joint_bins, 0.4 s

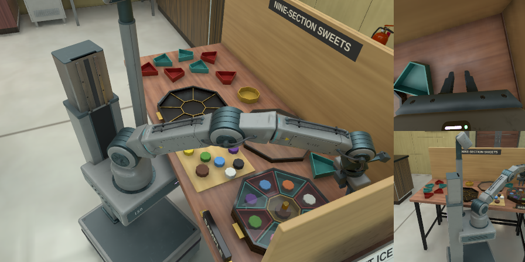R joints -28 55 12 43 -4 69 -23, 667 421 40, 14 23 -96, 85 -53 0, 25. Torso joints 325. Base. Camera 683 -308 790, -50 52 -69, 70 71 3

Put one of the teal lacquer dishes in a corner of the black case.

124 115 129 139 128 130 132 58 128 128 128 128
